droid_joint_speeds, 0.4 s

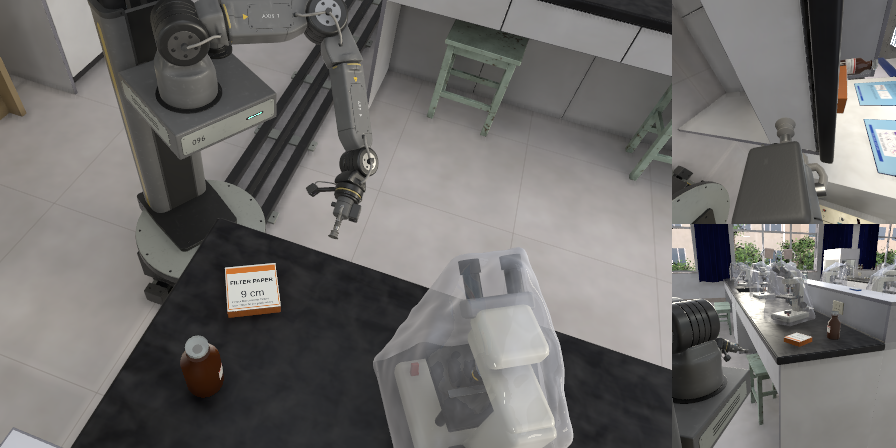R joints -69 84 -50 97 -28 35 44, 559 65 117, 50 -79 -34, 18 -29 94, 40. Torso joints 435. Camera 1067 -474 1094, -43 46 -78, 64 76 9

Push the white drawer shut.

done
